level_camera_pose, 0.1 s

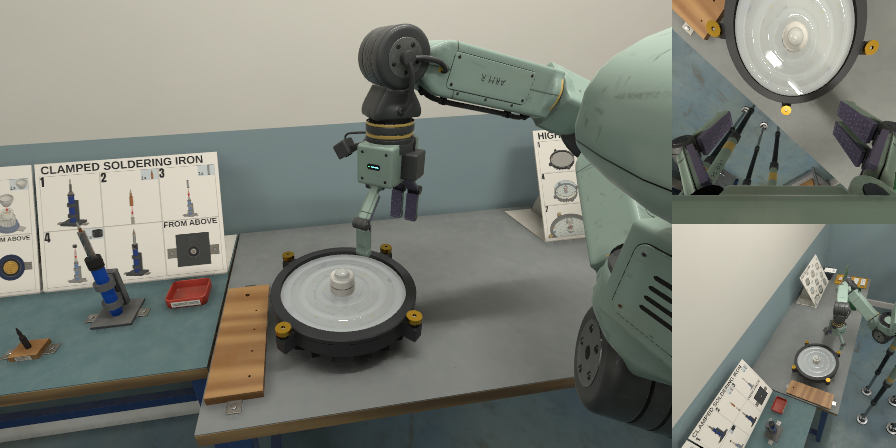R 67 263 453, 0 100 0, 57 0 82, 120. Base. Camera 493, -2 47 88, 100 4 0
R517566363500600500557500582120 B500500500

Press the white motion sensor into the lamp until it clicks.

done
